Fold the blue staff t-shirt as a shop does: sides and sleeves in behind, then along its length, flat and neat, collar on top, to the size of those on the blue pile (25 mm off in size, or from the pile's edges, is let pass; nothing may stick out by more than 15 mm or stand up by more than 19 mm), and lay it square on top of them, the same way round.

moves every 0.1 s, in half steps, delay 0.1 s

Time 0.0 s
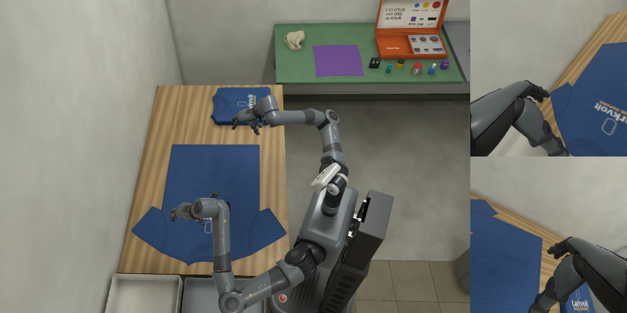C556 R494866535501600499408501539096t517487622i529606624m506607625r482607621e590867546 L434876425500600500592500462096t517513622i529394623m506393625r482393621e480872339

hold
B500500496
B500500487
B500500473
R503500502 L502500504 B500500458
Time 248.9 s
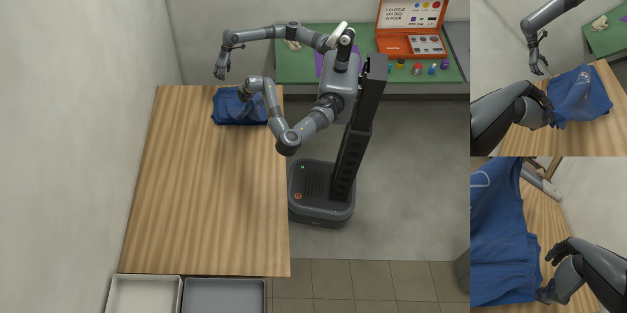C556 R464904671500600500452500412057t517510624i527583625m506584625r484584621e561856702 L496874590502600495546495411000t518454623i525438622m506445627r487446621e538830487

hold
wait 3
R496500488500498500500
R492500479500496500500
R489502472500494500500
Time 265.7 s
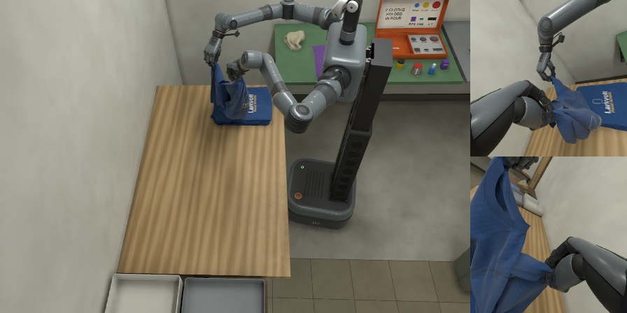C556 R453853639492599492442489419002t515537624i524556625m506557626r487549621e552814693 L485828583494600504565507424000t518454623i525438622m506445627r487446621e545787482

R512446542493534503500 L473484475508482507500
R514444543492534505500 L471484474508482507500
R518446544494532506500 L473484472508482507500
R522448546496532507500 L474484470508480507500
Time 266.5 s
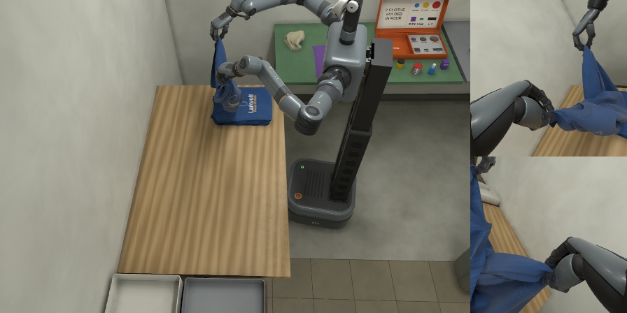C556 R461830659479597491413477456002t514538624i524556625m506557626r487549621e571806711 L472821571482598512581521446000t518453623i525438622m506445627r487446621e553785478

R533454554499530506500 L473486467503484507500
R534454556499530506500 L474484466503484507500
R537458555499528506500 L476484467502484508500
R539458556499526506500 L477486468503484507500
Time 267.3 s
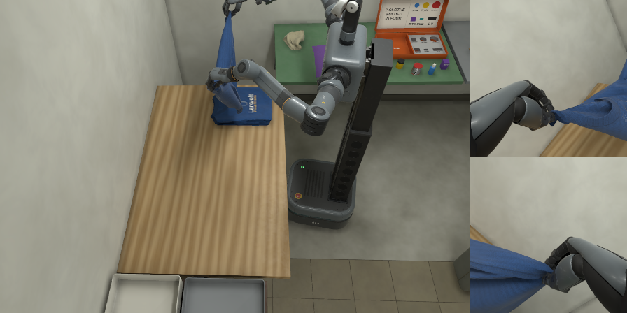C556 R476812684467595501406467496002t513538624i524556625m506557626r487550622e595794719 L461815556470595511589531467000t518453623i525438622m506445627r487446621e559784476

R538472549498522503500 L481488470501486505500
R536476545498520503500 L484490472501488505500
R534478541500518504500 L485492475501490505500
R533482538500518504500 L487492476502490504500
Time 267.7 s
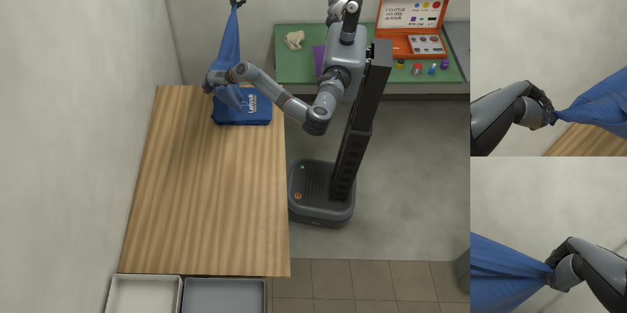C556 R484806694465593505407464512002t513538624i524556625m506557626r487550622e607788719 L457812550466594509590535475000t518453623i525438622m506445627r487446621e560783476

R529484534499514502500 L489494479502492504500
R516490519500508500500 L494496487501496503500
hold
hold
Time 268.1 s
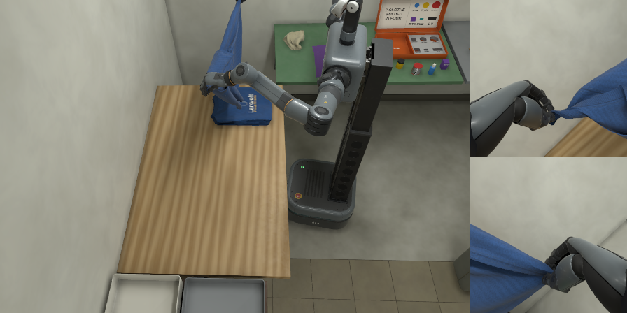C556 R489803700464593508409463519002t513538623i524556625m506557626r487550622e615782717 L455811546463593508591537480000t518453623i525438622m506445627r487446621e561783475

R499500502
hold
hold
hold
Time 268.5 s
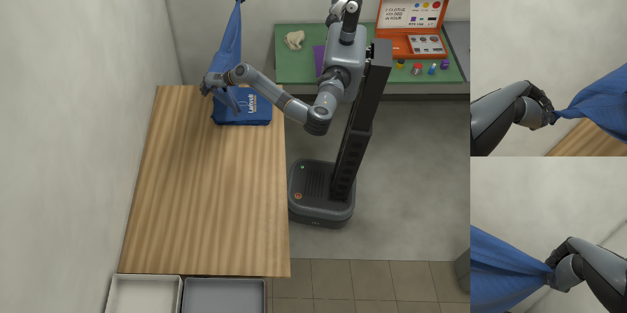C556 R488803700464593508409463519002t513538623i524556625m506557626r487550622e615782717 L454811546464593508591537480000t518453623i525438622m506445627r487446621e561783475

R502498501 L503498502
L502498501
hold
R502500501
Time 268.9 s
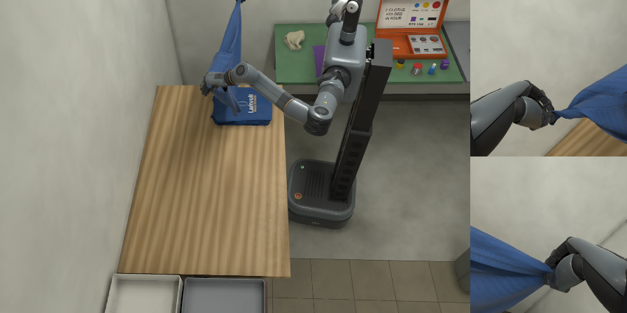C556 R489803700464593508409463519002t513538623i524556625m506557626r487550622e615782717 L455811546464593508591537480000t518453623i525438622m506445627r487446621e561783475

hold
hold
hold
hold
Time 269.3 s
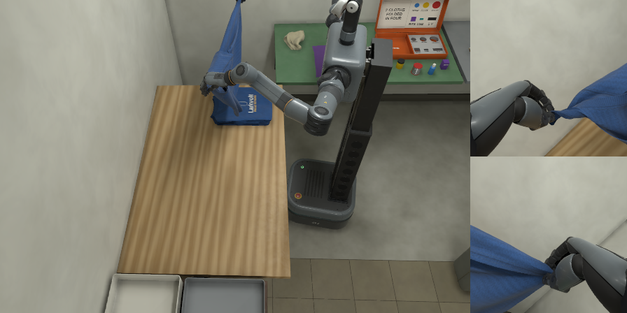C556 R489803700464593508409463519002t513538623i524556625m506557626r487550622e615782717 L455811546464593508591537480000t518453623i525438622m506445627r487446621e561783475

hold
hold
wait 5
B500500504
B500500511
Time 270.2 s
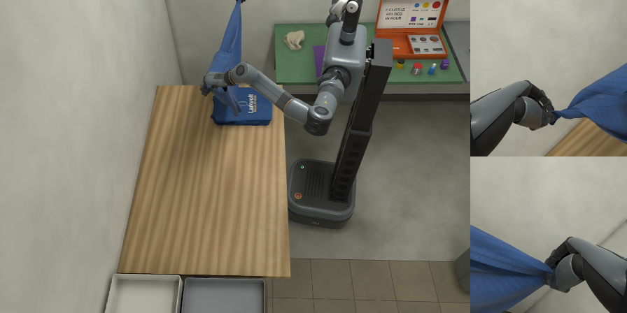C556 R489803700464593508409463519002t513538623i524556625m506557626r487550622e615782717 L455811546464593508591537480000t518453623i525438622m506445627r487446621e561783475

B500500519
B500500526
R499498497 L500500496 B500500532
R499498497 B500500538
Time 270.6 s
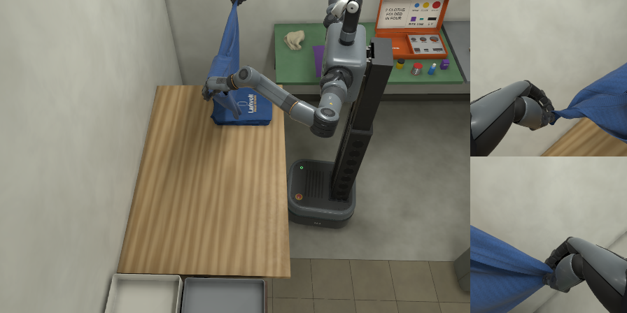C556 R482803692463593506408463514002t513538623i524556625m506557626r487550622e609782716 L458811537463593506592537485000t518453623i525438622m506445627r487446621e567783473

R499498497 L502500497 B500500543
R499500497499500502500 B500500548
B500500554
B500500559
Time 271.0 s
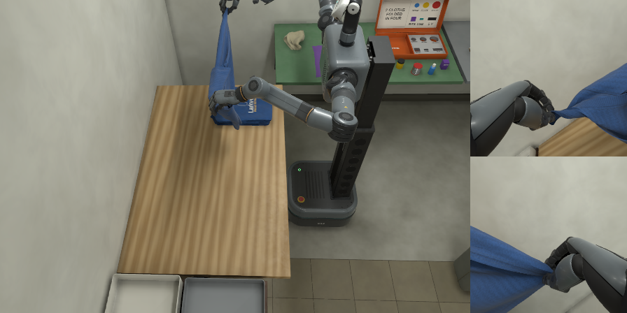C556 R469803673462593500407462502002t513538624i524556625m506557626r487550622e593782714 L466811516463593501593537498000t518453623i525438622m506445627r487446621e582783467

B500500564
R501498498 L502498497500498500500 B500500568
B500500573
B500500576
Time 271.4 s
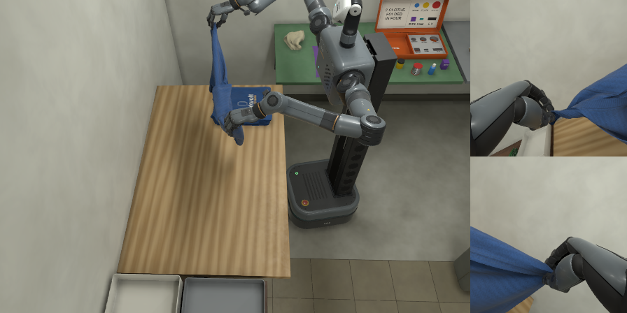C556 R456804642463593493409462484002t514538624i524556625m506557626r487550622e570782708 L484811487463593493591537517000t518453623i525438623m506445627r487446621e606783463

R503498499 L503500499 B500500579
B500500581
B500500584
B500500585
